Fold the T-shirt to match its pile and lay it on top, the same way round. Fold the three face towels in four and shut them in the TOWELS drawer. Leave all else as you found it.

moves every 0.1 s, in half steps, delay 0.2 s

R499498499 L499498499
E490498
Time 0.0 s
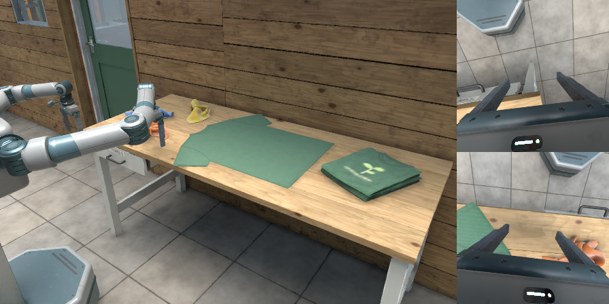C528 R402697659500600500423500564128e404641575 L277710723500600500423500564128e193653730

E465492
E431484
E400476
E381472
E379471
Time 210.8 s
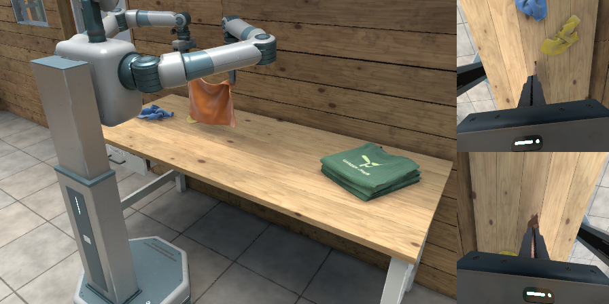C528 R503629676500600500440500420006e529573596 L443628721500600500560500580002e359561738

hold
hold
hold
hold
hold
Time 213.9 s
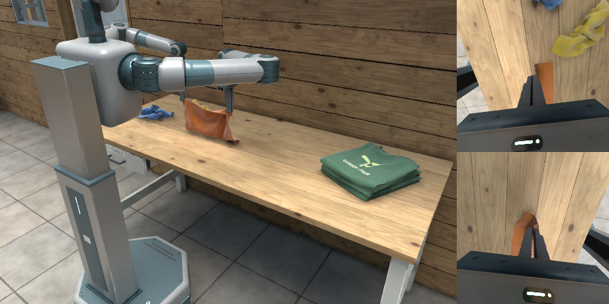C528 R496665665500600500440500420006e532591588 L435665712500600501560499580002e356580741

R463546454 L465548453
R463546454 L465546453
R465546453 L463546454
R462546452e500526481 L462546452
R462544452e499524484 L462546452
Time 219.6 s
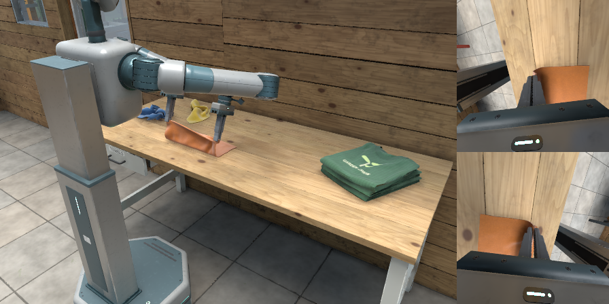C528 R482687640476592468445460427006e531604586 L418682692476592468555540573002e357597740

R529510534489500506500 L533514546490500508500
R526512533489500506500 L533518546490500508500
R526514531489500506500 L532522544490500508500
R523520530490500508500 L530526543490500508500e550526478
R523524528490500508500 L528532539490500508500e553528475
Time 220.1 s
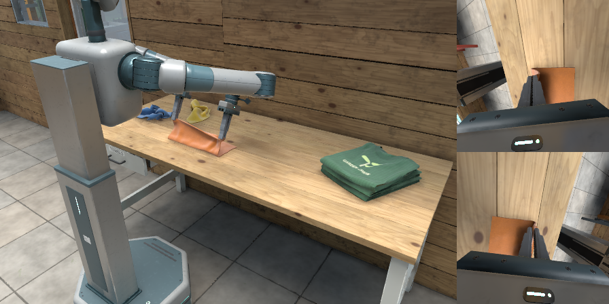C528 R488689647471588462447452430006e528606594 L425685701471588462553548570002e365601737

R522528526490500508500 L525538536490500508500
R519532523488498508500 L524542532490500508500
R517534519488498508500 L519546525489500510500
R513538514488500508500 L516552522489500510500
R510540511487500506500 L510554518489500510500
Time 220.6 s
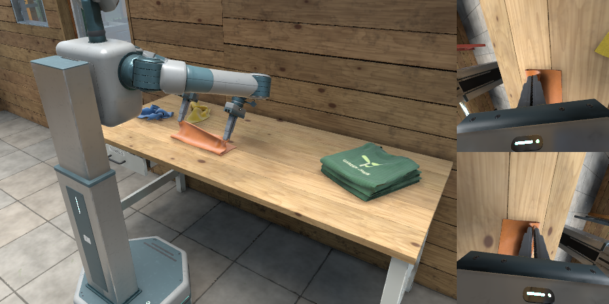C528 R493695653466583456450444434006e523611604 L431692709466582455550557566002e375608732

R506540506487500506500 L506554511490500508500
R503530503 L502538506494500506500
hold
L497508499499502503500
L497500499
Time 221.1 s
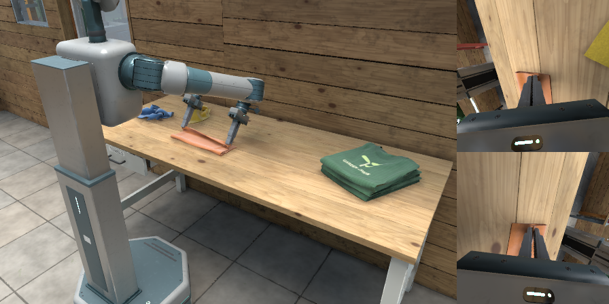C528 R494702655461577449454436439006e518617610 L433702712462577449546564562002e383617725

hold
L496498499500500500500
hold
L496498499
R497498499498500501500 L498498501
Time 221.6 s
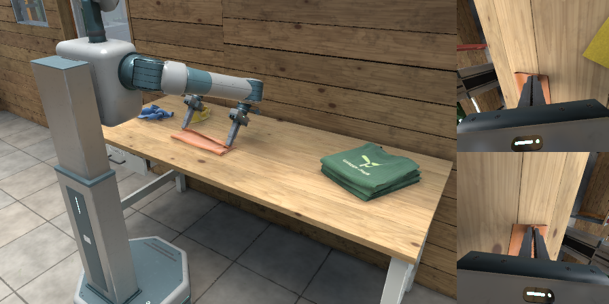C528 R495703655461577449454436439006e518617611 L433703712461576449546565561002e384617724

R502502499497500503500 L501502502497500503500
R506504500493498505500 L504506505493500505500
R509508501489498506500 L505508507492500507500
R509508501489498506500 L505508507491500505500
hold
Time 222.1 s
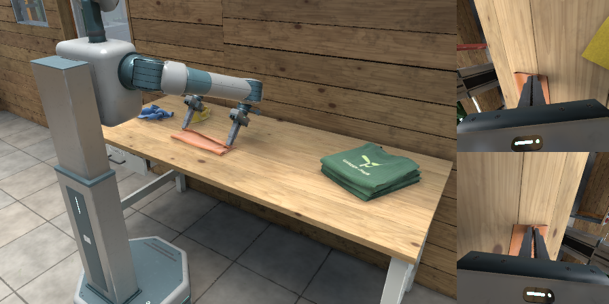C528 R495703656460575448455434440006e516619613 L434704712460575447545566560002e388619721

hold
R501498497498500501500 L497498499
hold
R499498498
hold
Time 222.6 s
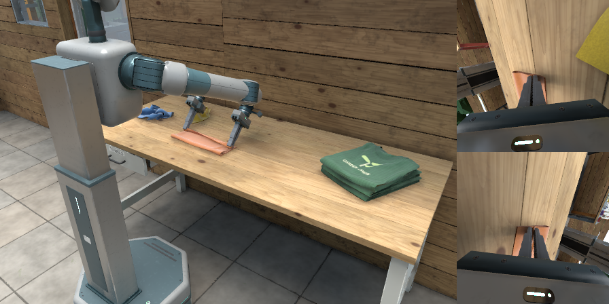C528 R496704656458572444457430443006e514620616 L435705713459572444544569558002e391621718

L494498500501500502510
L494498500501500502505
R499496498501498497506 L495496498501500502497
R497496499
R497496499501500497506 L495496498500500500505
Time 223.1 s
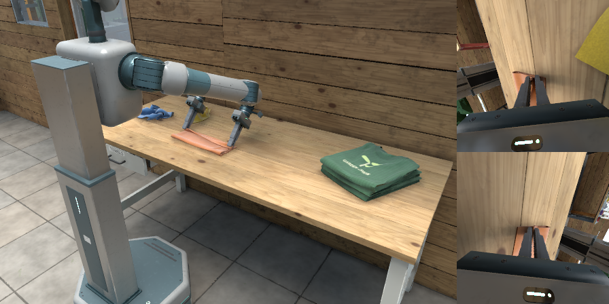C528 R496705656458571444457430443011e514620616 L435705713458572444543569558006e392621717

R497496499500500500500e495494510
R497496499500500500500 L496496499500500500500
hold
hold
hold
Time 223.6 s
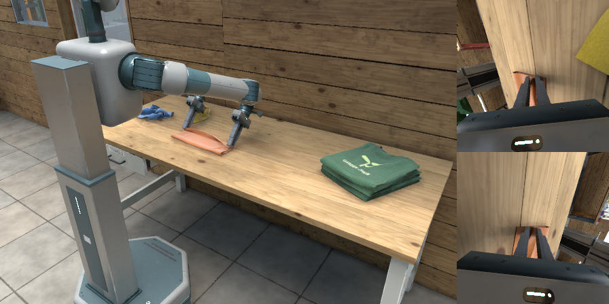C528 R497704656459572444457431442018e515619616 L435705713458572444543570558014e392621717

hold
hold
R497496499 L494496496
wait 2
L495496498
hold
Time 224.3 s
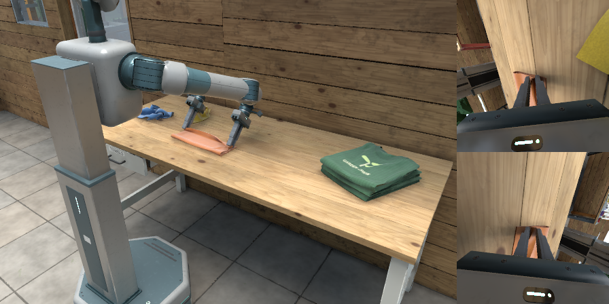C528 R496704656459572444457431442018e515619616 L435704713458572445543570558014e392621718

hold
hold
R509496514501500497500 L505496507502502499500
R519494529503500497500 L515492518503502497500
R530490543505500496500 L522488526505502496500
R533488546507500495500 L523482530506500494503
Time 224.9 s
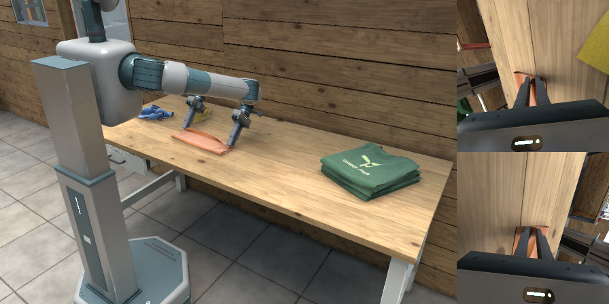C528 R497704657459572444456431442018e514619618 L435704714458572445543569558014e393621717

R535480545514500491500 L521476531513500489500
R532472542520500485500 L519470529518500485500e478454535
R527460535523500481500 L514462527524500483500
R523454528525500481504 L508456523523500481505
R517452519527500480500 L504454518525500481500
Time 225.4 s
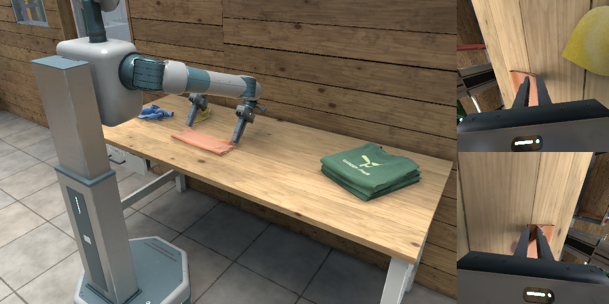C528 R504701666463579450453438437018e514614620 L440701720462578451547562562017e393614720

R513456512529500479504 L501456515528500477504
R510458505530500477500e545450436 L496460508529500475500
R508460497532500476503 L490460501531500474503
R505460490534502476500 L483460493533500474500
R503458484534502476504 L479458488533500474504
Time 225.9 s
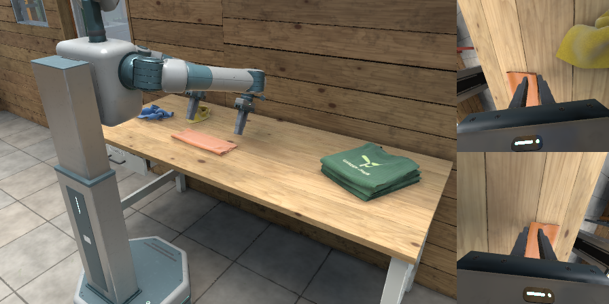C528 R508693669476591466445459427029e523604608 L441693724474591468555542572029e377601732

R502458480534500476500 L476456485531500474500
R500456477534500476503 L473456482531500474503e430442529
R498456475533500478500 L470458481529500475500e432448524
R497458473529500479500 L469458479526500476500e443452520
R497470480521500486500e513480451 L477470483517500483500
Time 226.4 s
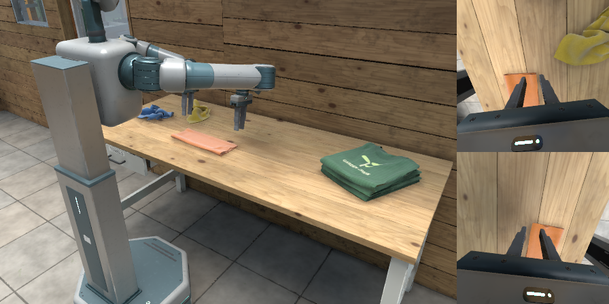C528 R509685666493599489440487421036e531597590 L437685722491599490560513579036e362589740

Re506494475
R499492496 L494492496
hold
hold
hold
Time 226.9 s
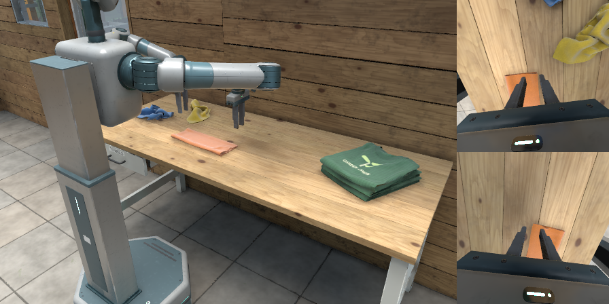C528 R509680663500600500440500420036e532594583 L434681719500600500561500579036e357585741

L491500486500484500503
L487506475497468499505
L482512466497456499500
L481514464497452499500
L481514464497452499500
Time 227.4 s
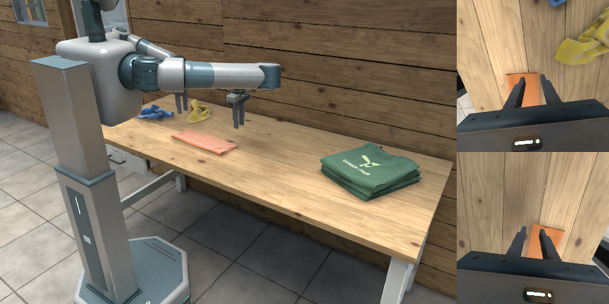C528 R509680663500600500440500420036e532594583 L433681717500600499553500585041e356586741

L483516464497450499504
L484516467497450497500
L488516470497450497503
L489518474495450498500
L490518478496450499500
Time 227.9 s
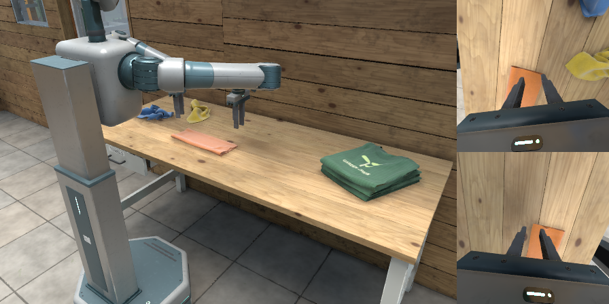C528 R509680663500600500440500420036e532594583 L430685711502600498521501598048e354589742

L493520481496450499500e499522498
L497520484497450499500e501520497
R497498499 L500522487497450499500e501524497
L500524489496450499503e499526498
L501526491494450500500e499526498
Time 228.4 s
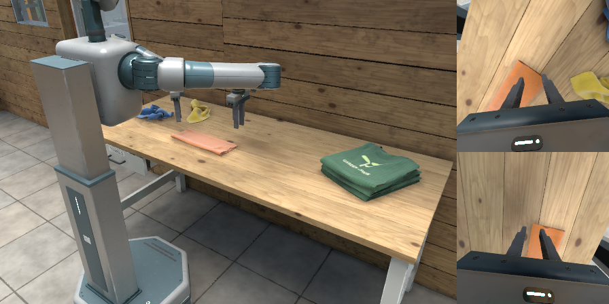C528 R509680663500600500440500420036e532594583 L429689707503600497487504599048e353594741

L501528491493450498500
L504528492495450498500
L504530492495450498500
L502530493496452499500
L502532495494452500500
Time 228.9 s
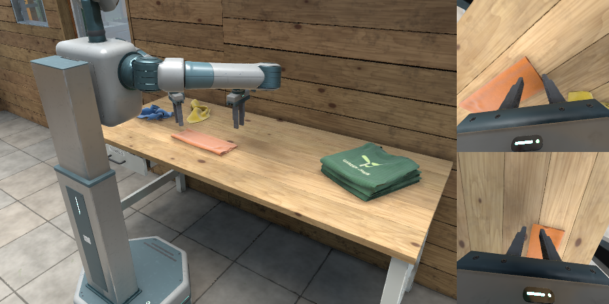C528 R509681663500600500440500420036e532595583 L430694705506600494454508588051e352599741

L502534495494450500500
L502534495494452500500
L501524496496466499500
hold
L499502498499492498500
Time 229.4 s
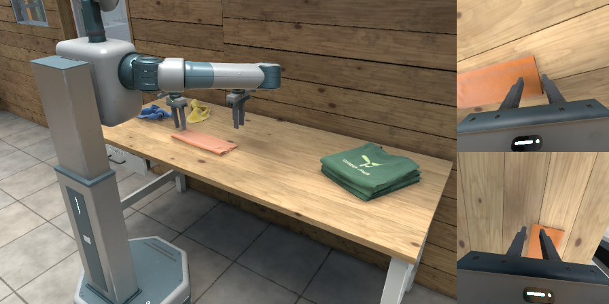C528 R509680663500600500440500420036e532595583 L431701704507599492427510568051e351606740

hold
hold
hold
L500506500
L504514499
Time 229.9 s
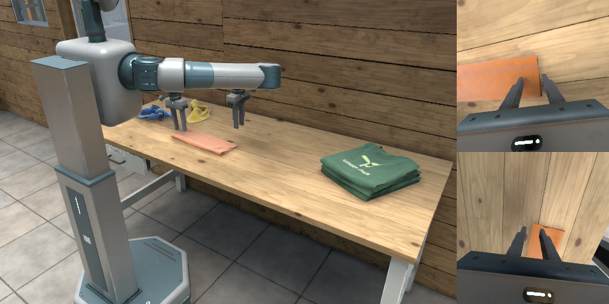C528 R509680663500600500440500420036e532595583 L431702704508599492424511564051e351607740

L506520500
L506522500502502499500
L507522502e515508495
L506520500
L504514501
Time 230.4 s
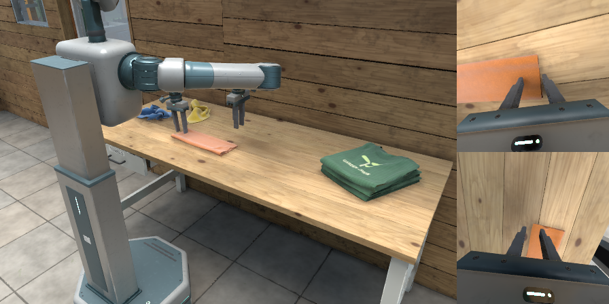C528 R509681663500600500440500420036e532595583 L432706704508599493424511564051e352609739

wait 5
L500500500
hold
hold
hold
hold
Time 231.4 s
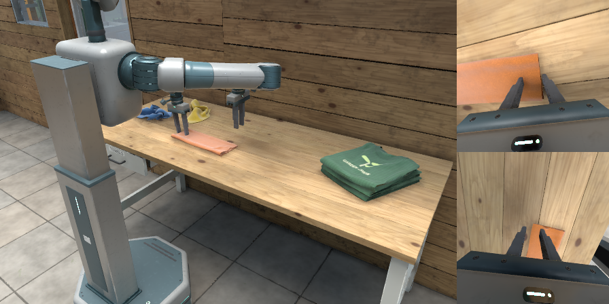C528 R509681663500600500440500420036e532595583 L433708705509599493424511564051e354610739

L499502498
L499502498501500502500
L499504498
hold
L498502501
L498502501
L497504499
hold
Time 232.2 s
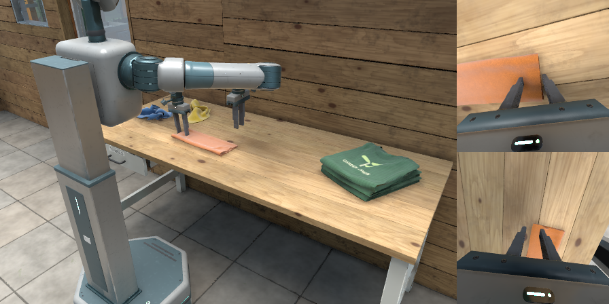C528 R509680663500600500440500420036e532595583 L433708705508599493424510564051e354610738

hold
L499504498500500500494
L501504497499500498500
L502504495499500498490
L502504495499500496500
L502504495499500496495
L504504492497500497500
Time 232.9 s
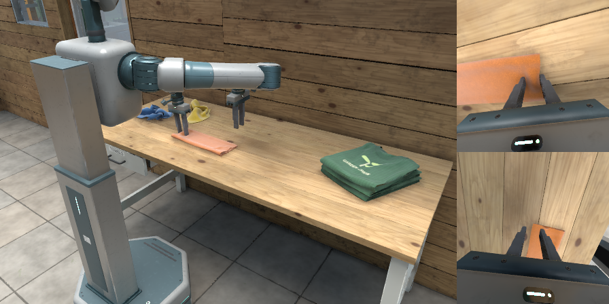C528 R509680663500600500440500420036e532595583 L434708704508599493424511564040e354610738

L504504492497500497495
L506504492497500497500
L506502492496500495495
L506504492496500495500
L504502492495500493495
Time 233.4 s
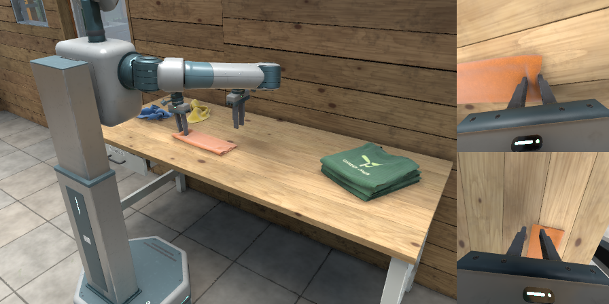C528 R509680663500600500440500420036e532595583 L435708704511599491425514564025e353611738

L504502492494500494500
L504502492494500494494
L506502492494500494500
L506504492495500493494
L506502492
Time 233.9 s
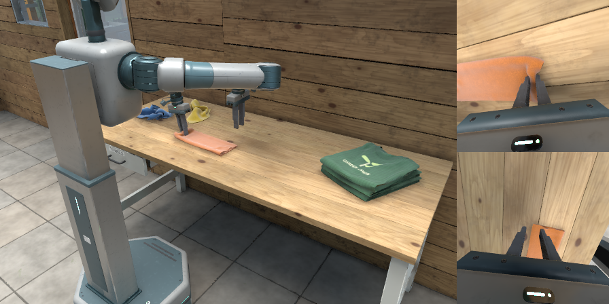C528 R509680663500600500440500420036e532595583 L436708702515598487425519563015e351612738

L504502492499500498495
L504502494
L502502495500500500495
L501504496500500500495
hold
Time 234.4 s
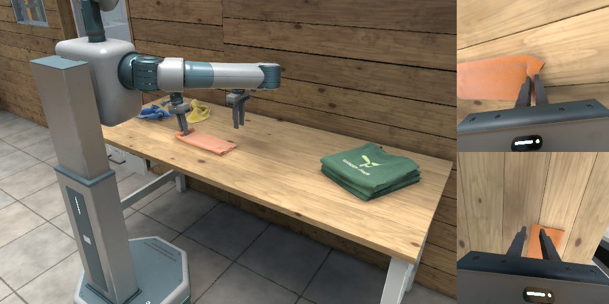C528 R509680663500600500440500420036e532595583 L437708701517598486426522563009e351613738

hold
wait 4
L496488501494500496500
L491472505490498491500
L482462510488494489500
L473458514490492491500
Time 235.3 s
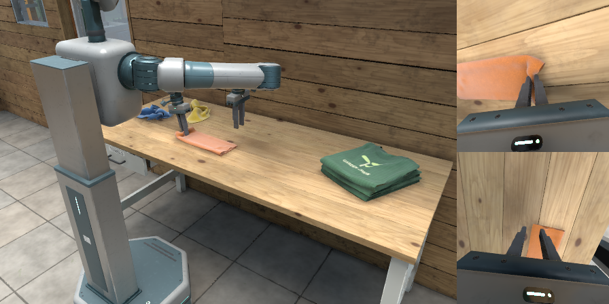C528 R509681663500600500440500420036e532595583 L437707701518597485426523563009e349612739

L465462516494490494500
L462466518496490495500
L457470517497490497500
L459472516497490497500
L468480511
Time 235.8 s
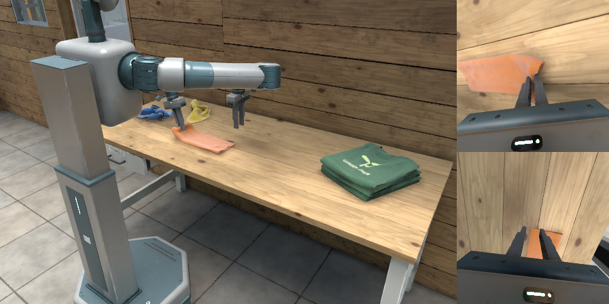C528 R509680663500600500440500420036e532594583 L432700705524595482424530557009e337609741

hold
hold
hold
hold
L473496495500492500500
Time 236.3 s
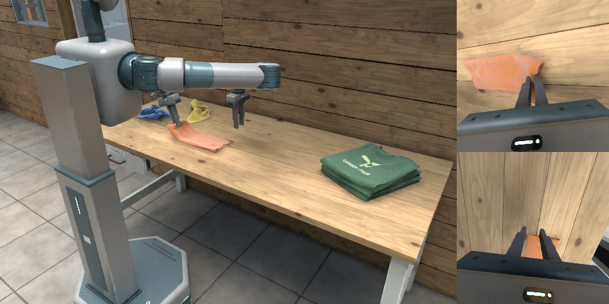C528 R509680663500600500440500420036e532595583 L427698706525595482422531555009e332608741

L444494490499486498500
L421494485499482498500e427492498
L410494485499480498500e415496493
L408494485500480500500e416494491
L409496487498480501500
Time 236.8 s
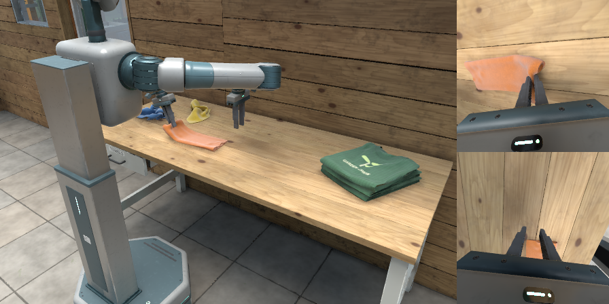C528 R509680663500600500440500420036e532595583 L417697705527595484418532548008e322607741

L409496489498480501500
L408498492498482501500
L407498494500482500500
L408498496500482500500
L408498496500484500500
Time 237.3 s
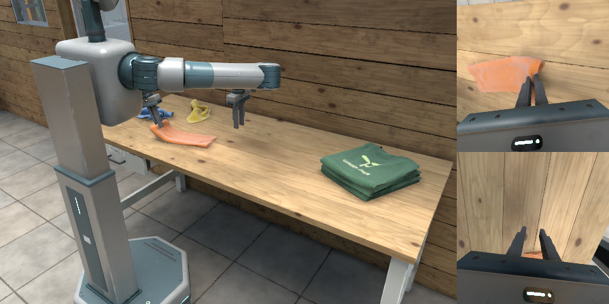C528 R509680663500600500440500420036e532595583 L399696703529595487413532537008e303607737

L408498498
L408498496501492502500
L408498498
L408500498501494502500
L407500501498494501500
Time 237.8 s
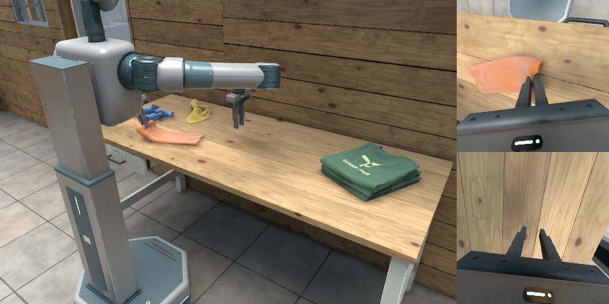C528 R509680663500600500440500420036e532595583 L381696703530595490410531531008e284604731

L408500502498494501500
L409500506
L409500513500494500500
L412502520
L414500528501498502500
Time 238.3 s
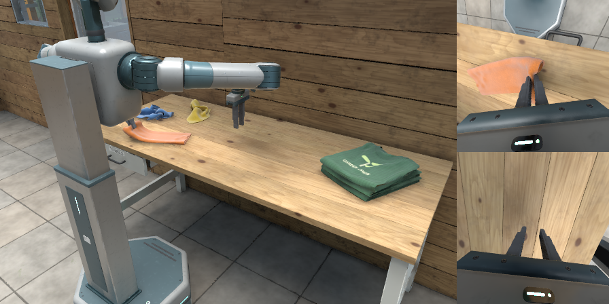C528 R509680663500600500440500420036e532595583 L363697704530595490409531528008e266598720

L417500535501504502500
L419500541501508502500
L420502543501512504500
L420502545501514504500
L421502547501514504500
